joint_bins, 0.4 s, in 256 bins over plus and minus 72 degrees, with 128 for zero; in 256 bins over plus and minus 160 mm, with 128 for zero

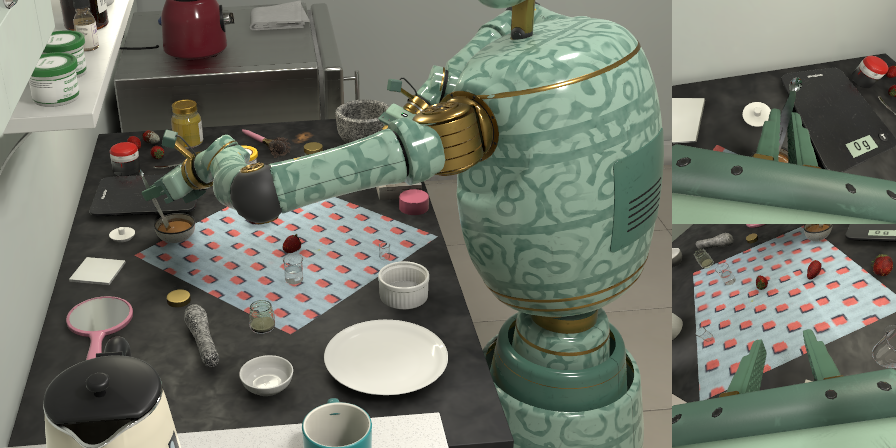R joints 99 39 -106 129 50 -31 -132, 432 32 106, 22 80 -56, 97 -26 0, 44. L joints 89 58 -90 94 35 -59 -83, 707 389 96, 84 21 -50, 25 -97 0, 11. Torso joints 205. Base. Camera -745 1470 1016, 58 -65 -49, -76 -65 -3

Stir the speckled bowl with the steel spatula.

128 128 128 128 128 128 128 103 126 135 129 139 126 124 132 15 128 128 128 128
